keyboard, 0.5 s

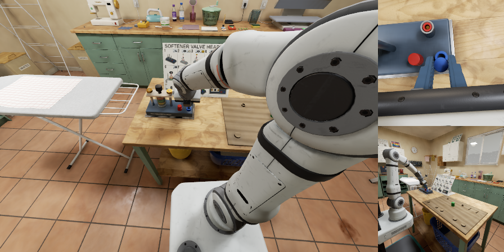R -2 423 498, 4 87 50, 100 -1 -7, 21. Base. Camera 527, 0 77 63, 100 0 0

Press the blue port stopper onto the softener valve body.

> f22 w11 x21
